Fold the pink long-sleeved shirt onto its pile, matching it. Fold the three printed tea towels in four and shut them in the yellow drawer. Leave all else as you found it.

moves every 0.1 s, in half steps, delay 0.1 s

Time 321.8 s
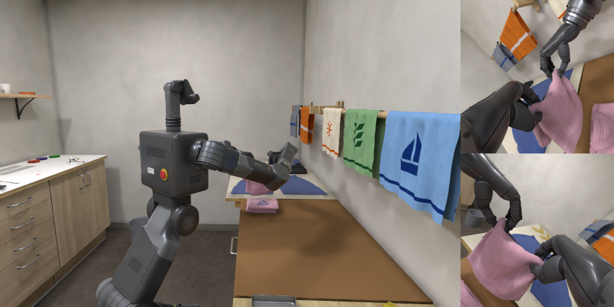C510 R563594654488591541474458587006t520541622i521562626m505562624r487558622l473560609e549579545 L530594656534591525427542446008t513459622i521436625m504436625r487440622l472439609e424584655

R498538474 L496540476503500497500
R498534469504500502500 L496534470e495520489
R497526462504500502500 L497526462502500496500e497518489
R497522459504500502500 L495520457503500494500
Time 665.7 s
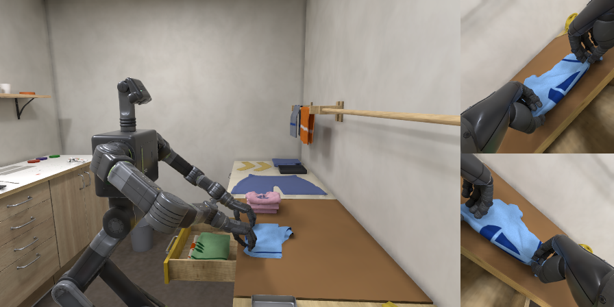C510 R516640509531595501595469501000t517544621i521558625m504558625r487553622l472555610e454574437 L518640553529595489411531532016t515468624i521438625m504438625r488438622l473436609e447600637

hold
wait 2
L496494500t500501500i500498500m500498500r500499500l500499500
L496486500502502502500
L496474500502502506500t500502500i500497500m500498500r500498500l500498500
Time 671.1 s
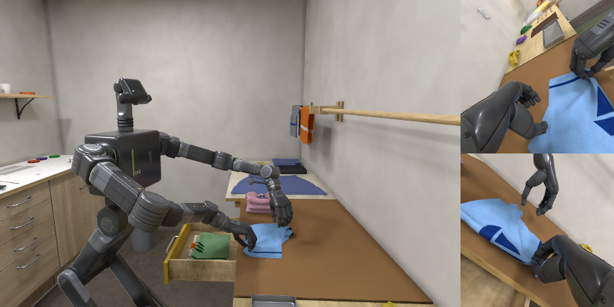C510 R516640509530595500595470501000t517544621i521558625m504558625r487553622l472555610e438575444 L549625528501600495473505596044t515482624i521423625m504424625r488422622l473421609e488573608

R511498541502490499500 B498500478
R511498539502490499500 B499499479
R510498535500492500500 B499500480
R509498531500492500500 B499500483
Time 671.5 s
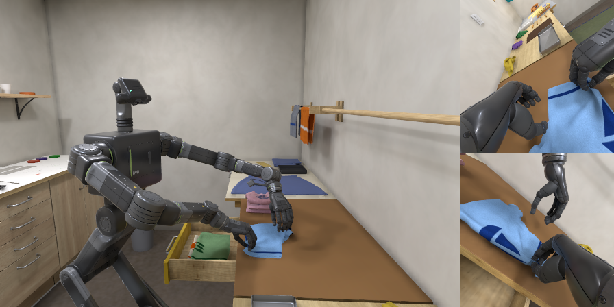C510 R516640509531595501595469501000t517544621i521558625m504558625r487553622l472555610e435576446 L547625520501600495478505597044t515482624i521423625m504424625r488422622l473421609e491573603

R508498529500494500500 B498500484
R507496525499494498500 B499499486
R505498524499494498500 B499500487
R504498518 B499500490
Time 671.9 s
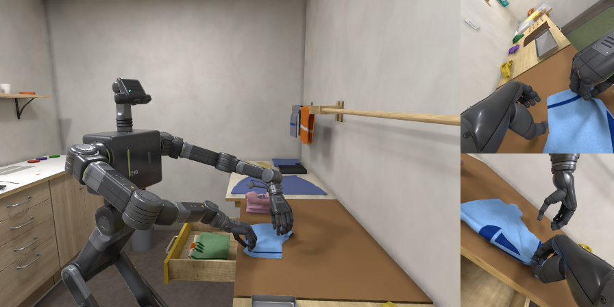C510 R516640509531595500595469501000t517544621i521558625m504558625r487553622l472555610e433576448 L546625513501600495483505598044t515482624i521423625m504424625r488422622l473421609e493573598

R504498513500496500500e510494511 B499500492
R502496513 B499500494
R499496507 B500500496
hold
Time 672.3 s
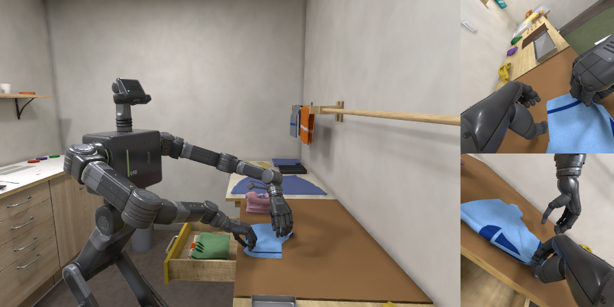C510 R516640509531595500595469502000t517544621i521558625m504558625r487553622l472555610e432576449 L545625509500600495485505599044t515482624i521423625m504424625r488422622l473421609e494573596

hold
R499498498
hold
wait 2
L495502496500502500500
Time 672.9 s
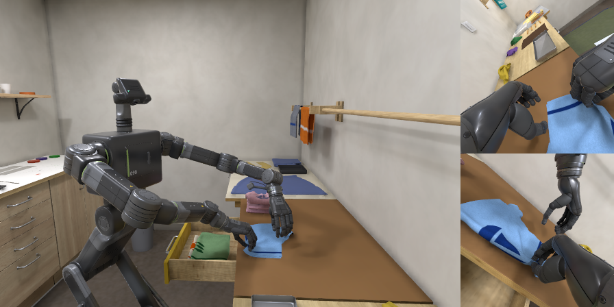C510 R516640509531595500595469501000t517544621i521558625m504558625r487553622l472555610e432576449 L545625509500600495485505599044t515482624i521423625m504424625r488422622l473421609e495573595

L494508492502504499500t500501500m500499500
L492514488502506499500
L491518487502508499500i500499500l500499500
L491522487503510501500t500501500
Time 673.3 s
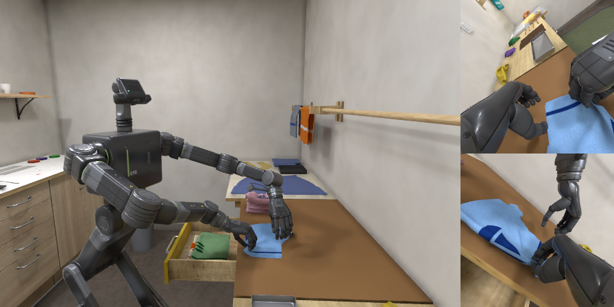C510 R516640509531595500595469501000t517544621i521558625m504558625r487553622l472555610e432576449 L544627508501600496488504599045t515483624i521423625m503423625r488422622l473421609e494573594

L491524487504510500500r500499500
L491526487504510500500
L493526490504510498500
L493526490502510499500
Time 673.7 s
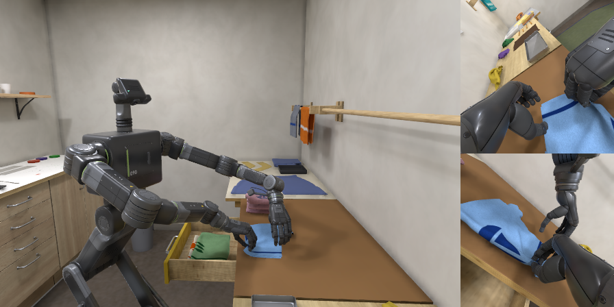C510 R516640509531595500595469501000t517544621i521558625m504558625r487553622l472555610e432576449 L543632505500600498494502600046t515484624i521422625m503423625r488422622l473420609e494575589

L495526494502508499500
L495526494
L495526496
L495526496
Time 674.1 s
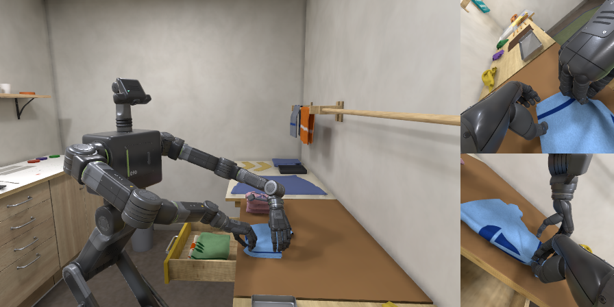C510 R516640509531595500595469501000t517544621i521558625m504558625r487553622l472555610e432576449 L543638504500600499499501600046t515484624i521422625m503423625r488422622l473420609e493577585

L496526497
L496520497
L496514497
L499506498
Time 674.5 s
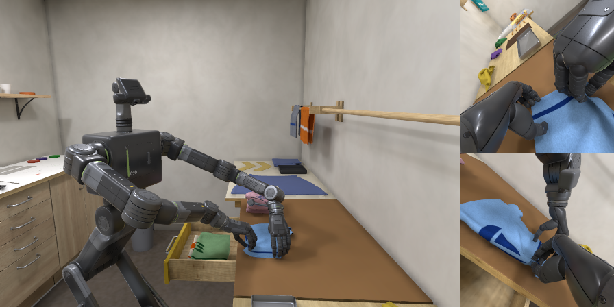C510 R516640509531595500595469501000t517544621i521558625m504558625r487553622l472555610e432576449 L542643504500600499499501600046t515484624i521422625m503423625r488422622l473420609e492579583

L498504501
hold
Lt500500501i500499500
Lm501499500
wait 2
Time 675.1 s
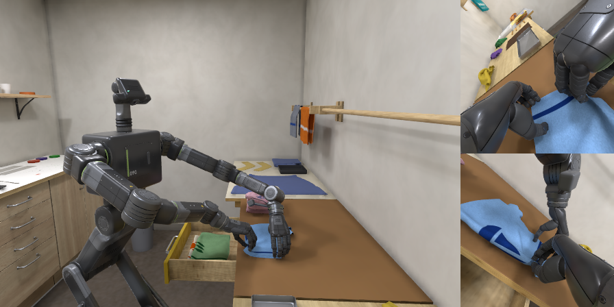C510 R516640509531595500595469501000t517544621i521558625m504558625r487553622l472555610e432576449 L542643504500600499499501600047t515485625i521422625m504422625r488422622l473420609e492580582

hold
Lt500495500i500502500m500501500r500505500l500504500
Lt501487498i500506499m500503499r500506500l500505500
Lt501479496i500511499m500506499
Lt501479495i500510498m500506499r500503500l500504500
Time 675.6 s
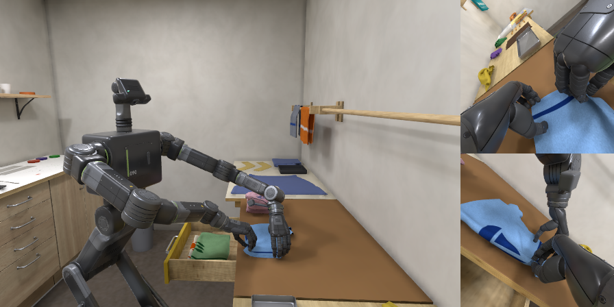C510 R516640509531595500595469501000t517544621i521558625m504558625r487553622l472555610e432576449 L543643504500600499499501600039t515479624i521426625m504424625r488426622l473424609e492579582

Lt501484496i500509498m500506499r500504500l500504500
Lt500496500i500505500m500505500r500506500l500506500
Lt500503502i500501501m500502501
Lt499506502m500501501r500505500l500505500
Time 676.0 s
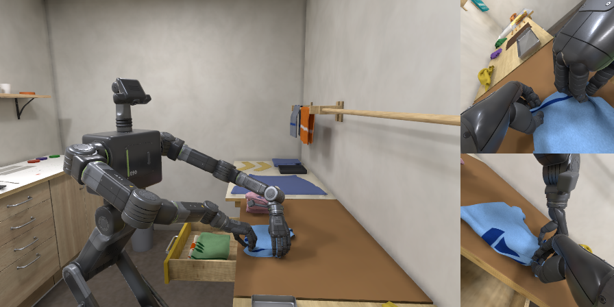C510 R516640509531595500595469501000t517544621i521558625m504558625r487553622l472555610e432576449 L542643503500600498499502600015t516463621i521435624m505431624r488433622l473430609e492580582

Lt499505502m500502501r500504500l500504500
Lt500504501m500501500r500502500
Lt500506502i500497501m499499501r500497500l499498500
Lt500510502i500495501m499497501r500493500l499493500
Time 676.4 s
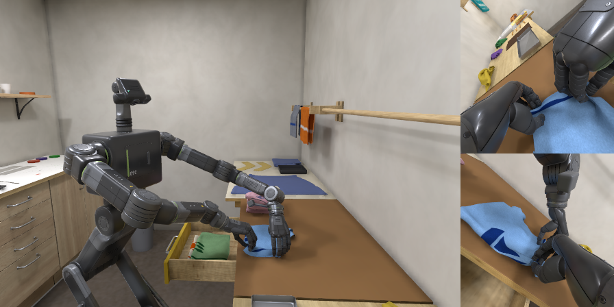C510 R516640509531595500595469501000t517544621i521558625m504558625r487553622l472555610e432576449 L542643503500600498499502600019t515467623i521435624m505432625r488436622l473434609e492580582

Lt500510502i500494501m500496501r500493500l500492500
Lt500510501i500495500m500496500l500495500
Lt500509501i500496500
Lt500509501m500498500
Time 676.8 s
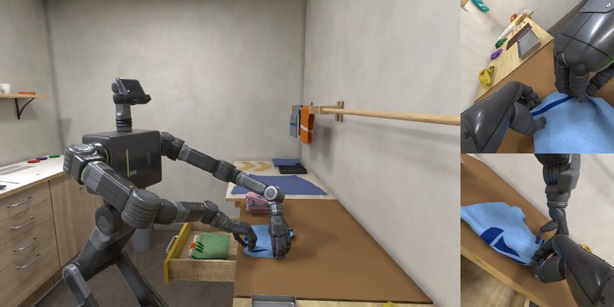C510 R516640509531595500595469501000t517544621i521558625m504558625r487553622l472555610e432576449 L542643503500600498499502600031t515474624i521429625m504428625r488428622l473426609e492580582

Lt500508501i500500501m500500501
Lt500501500i500499500r500503500l500503500
Lt501490498i500504499m500502499r500504500l500504500
Lt502481496i500508498m500504498
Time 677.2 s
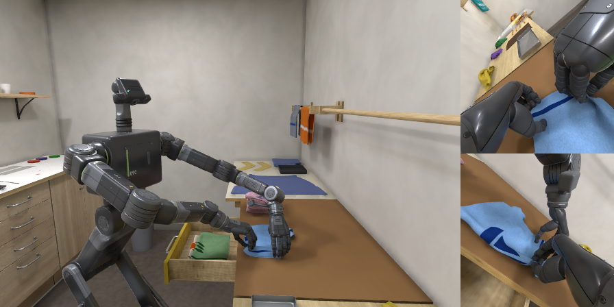C510 R516640509531595500595469501000t517544621i521558625m504558625r487553622l472555610e432576449 L542643503500600499499501600035t515478624i521427625m504428626r488430622l472427609e492580582

Lt502477494i500511498m500506498
Lt502483495i500509498r500501500l500502500
Lt501490497i500507499m500505500r500503500l500503500
Lt500495499i500505499m500504500r500504500l500504500
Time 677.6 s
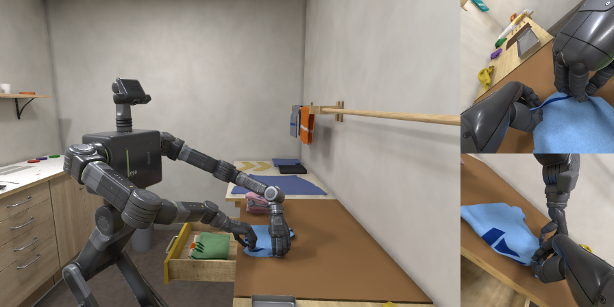C510 R516640509531595500595469501000t517544621i521558625m504558625r487553622l472555610e432576449 L542643504500600499499501600003t517455619i521438623m504435623r488433622l472431609e492580582

Lt500496499i500505499m500504500r500504500l500504500
L498502501t500495499i500506499m500504500r500504500l500504500
Lt500494499l500503500
Lt500494498i499507499m500503500r500503500l500503500
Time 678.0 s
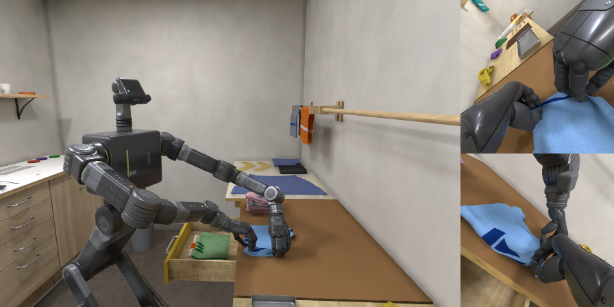C510 R516640509531595500595469501000t517544621i521558625m504558625r487553622l472555610e432576449 L542643504500600498499502600001t517454619i521439624m504438624r488438622l473436609e492580582

Lt500492497i499508498m500504499r500503500l500503500
Lr500503500l500503500
Lt500491497i500509498m500504499
Li500509497
Lr500501500l500501500
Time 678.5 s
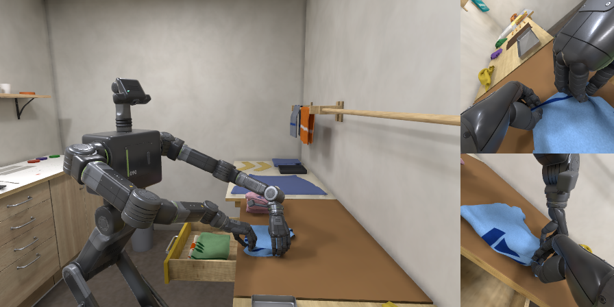C510 R516640509531595500595469501000t517544621i521558625m504558625r487553622l472555610e432576449 L542643504500600498499502600000t517454620i521439625m504441624r488441622l473440609e492580582

Lt500490496i499510497m500504499r500502500l500502500
hold
hold
Lt501489495i500511496r500501500l500501500
hold
Lm501504498
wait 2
Lm500504499
hold
R497494499 L496500502
R497488499 L496494502
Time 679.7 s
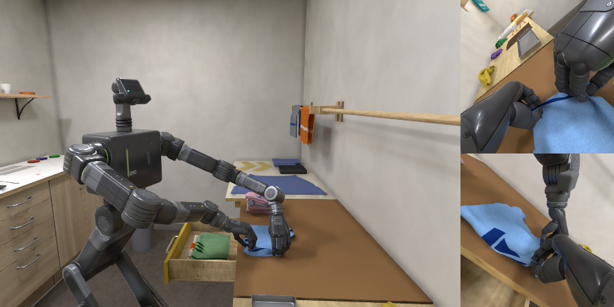C510 R516640509531595500595469501000t517544621i521558625m504558625r487553622l472555610e432576449 L543643504500600498499502600000t517454621i521439625m504442625r488444622l473442609e492580582

R498478501501500497500 L496482502500500500500
R496470502 L499468503497500499500r500501500
R496462502500500496500 L499456503496498500500
R496458502 L497452504496498500500
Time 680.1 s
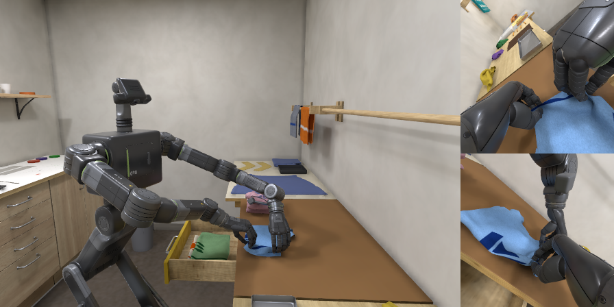C510 R516637509532595500595468501000t517544621i521558625m504558625r487553622l472555610e432575448 L543640504500600498499502600000t517454621i521439625m504442624r488444622l473442609e492579584

R496458505500500496500 L497450504496498500500e509478522
R496458505 L497450504
R496458502500500496500e505474493 L499450507496498500500
R497456504 L499452507496498500500
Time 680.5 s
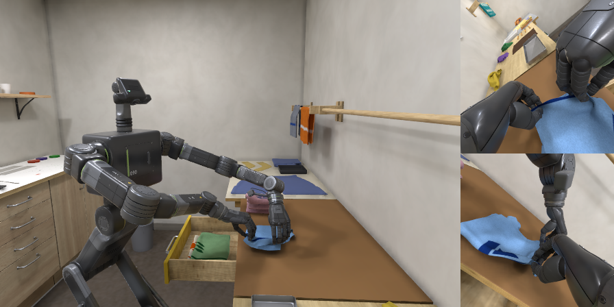C510 R516629510534594500594466501000t517544621i521558625m504558625r487553622l472555610e432571446 L543631505500600495497505600000t517454621i521439625m504442624r488445622l473442609e494576588

R496458505501500497500 L500452509496496500500
R495458507501500497500 L497452508
R496458505500500496500 L498452510497496499500
R496456506 L498452510497496499500
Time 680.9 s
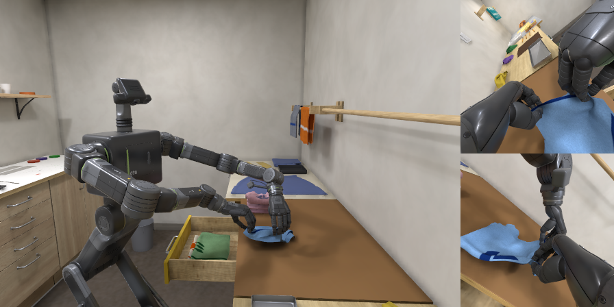C510 R516620511537593500593463501000t517544621i521558625m504558625r487553622l472555610e433566445 L543621507501600492495508600000t517454621i521439625m504442624r488445622l473442609e495572594

R497458508501500497500 L500454513497496499500
R497460508501500497500 L499456512496498502500
R497466508e505482502 L499462512496498502500
R496472506501500497500e505482502 L497468508
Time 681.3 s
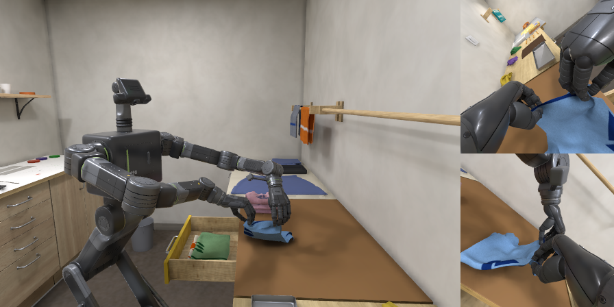C510 R516614512538592501592462501000t517544621i521558625m504558625r487553622l472555610e433564445 L543614509501600490493510599000t517454621i521439625m504442624r488445622l473442609e495570597

R497482504 L496478506499498498500
R496490500499500498500
hold
hold
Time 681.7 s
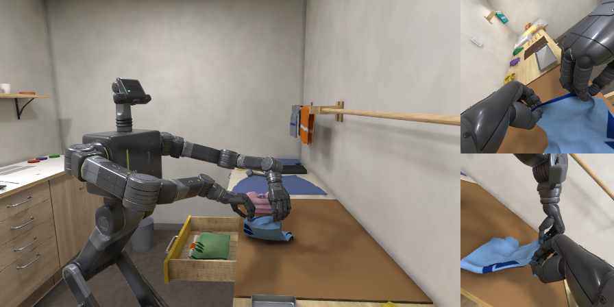C510 R516611513539592500592461501000t517544621i521558625m504558625r487553622l472555610e434562445 L543611510501599489492511599000t517454621i521439625m504442624r488445622l473442609e495569599

hold
hold
hold
L496496497
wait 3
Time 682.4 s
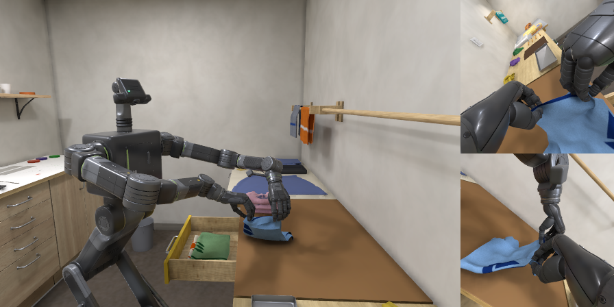C510 R516611513539592500592461501000t517544621i521558625m504558625r487553622l472555610e434562445 L543611510501599490492511599000t517454621i521439625m504442624r488445622l473442609e495569599

R498490496 L497490499
R497480495 L496482497
R497470495 L496472497498498501500
R495466494501498497500 L495466496
R496460493 L497460495497498499500
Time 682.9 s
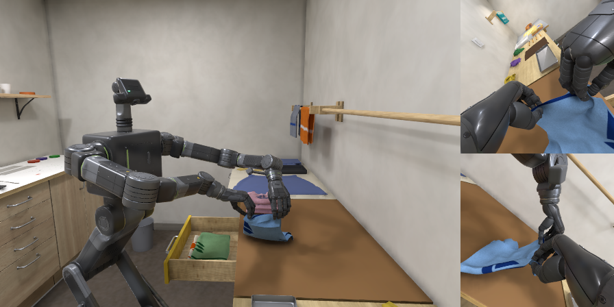C510 R516608512539592500592461501000t517544621i521558625m504558625r487553622l472555610e434560444 L543608509501599489492511599000t517454621i521439625m504442624r488445622l473442609e496568599

R495454491501496497500 L499454494497498499500
R497448490e495464487 L496450493497496499500e507474501
R495444487500496500500e494460485 L496444493
R495438487499496498500e491460482 L495440491497496499500
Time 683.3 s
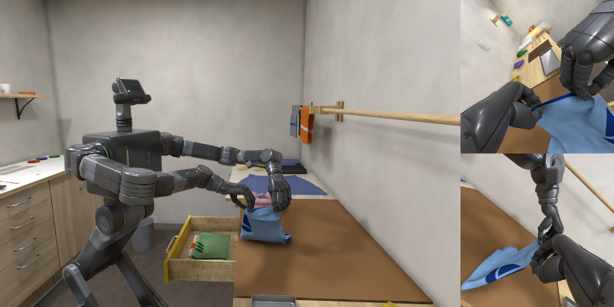C510 R515598510540592502591460503000t517544621i521558625m504558625r487553622l472555610e432554441 L543598508501599487490513599000t517454621i521439625m504442624r488445622l473442609e497563600

R494436485e488464481 L497440490
R495436482501496497500e490460485 L496438488497496499500
R495438482 L495436487497496499500
R496438479501496497500 L495438487497496499500
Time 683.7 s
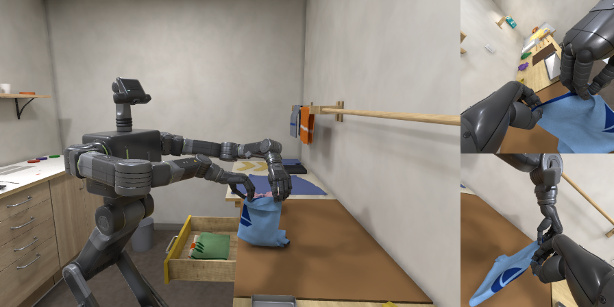C510 R515588508541591502591459505000t517544621i521558625m504558625r487553622l472555610e431548438 L543588506502599486488514598000t517454621i521439625m504442624r488445622l473442609e497559599

R494436480501494497500 L495436487495496498500
R495438478500492496500 L494438485495494498500
R493438474500492496500e475460477 L494438485495492498500
R493438474500492496500e477462481 L494440483495492498500
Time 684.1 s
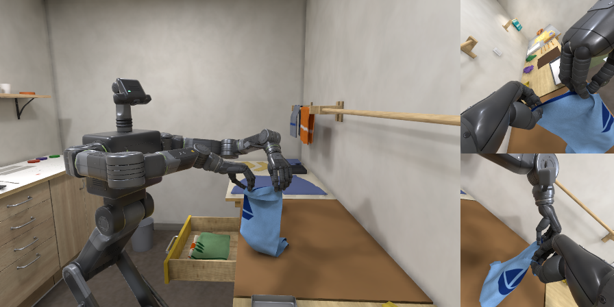C510 R515576504543590504590457509000t517544621i521558625m504558625r487553622l472555610e428542434 L543577504503599483484517597000t517454621i521439625m504442624r488445622l473442609e498555598

R494438471501494497500e474464480 L495438482493492499500e501486493
R494442471501494497500e474474480 L494444480493494499500e504476487
R496440471501492497500e472470481 L496438479495494498500e503470483
R495438469500492496500e468470478 L494438480495492498500
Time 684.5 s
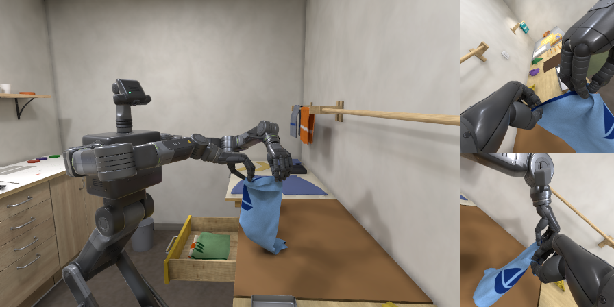C510 R514565499544589506588455512000t517544621i521558625m504558625r487553622l472555610e423535430 L543566500504598479480521596000t517454621i521439625m504442624r488445622l473442609e499551596

R494442467502492495500e470472482 L492442480495492498500
R494442467502494495500 L494442479495492498500
R494440467501494497500 L494438479495494498500
R493442470501492497500 L494440479495492498500
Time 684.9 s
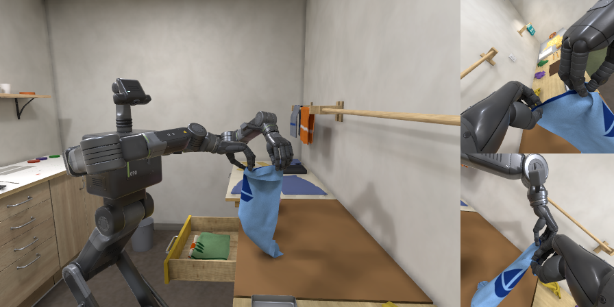C510 R514554493547588509586452516000t517544621i521558625m504558625r487553622l472555610e417530427 L542555496507597476475525594000t517454621i521439625m504442624r488445622l473442609e499545593

R495442469500492496500 L494442479492492497500
R496442471502492495500 L494442480492492497500
R495442469502492495500 L494440480492492497500
R495442469502492495500 L494440479494492496500
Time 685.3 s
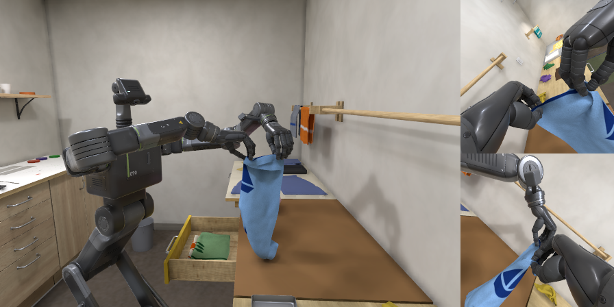C510 R514544487548587512584450521000t517544621i521558625m504558625r487553622l472555610e412526424 L542544492509596472471529591000t517454620i521439625m504442624r488445622l473442609e499541590

R494444467500492496500e475480490 L494442479494492496500e494466480
R495442469501490497500 L494442479494492496500
R494442467503490496500 L494440479492490497500
R495446469503492496500 L492446480494490496500
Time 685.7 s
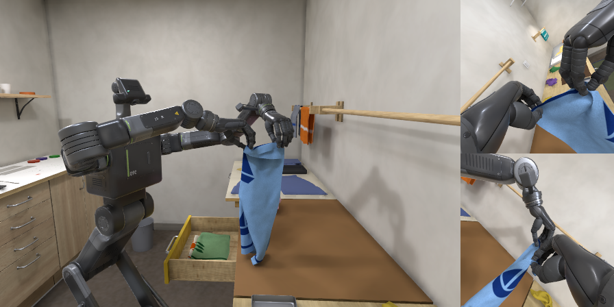C510 R513533481550585516582448525000t517544621i521558625m504558625r487553622l472555610e408522422 L541533488512594469467534588000t517454620i521439625m504442625r488445622l473442609e498534586

R495448469502492495500 L494446479494492496500
R497452472500494496500 L494450480494492496500
R496458475501494497500 L494456483495494498500
R498462479501494497500 L494462485495494498500
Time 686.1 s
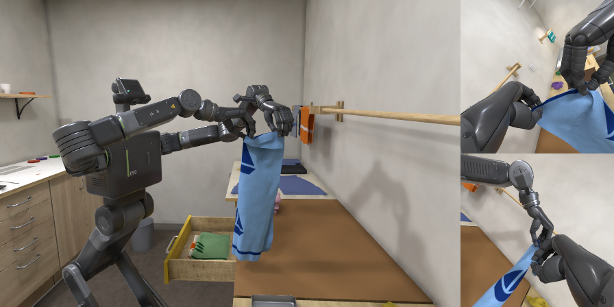C510 R513524475551584519579446529000t517544621i521558625m504558625r487553622l472555610e405522421 L540524483516593466462538585000t517454620i521439625m504442625r488445622l473442609e497529582

R497468481 L495466489495496498500
R496474484501496497500 L495472491496496497500
R496478488 L496476493497496499500
R496484493 L495484496
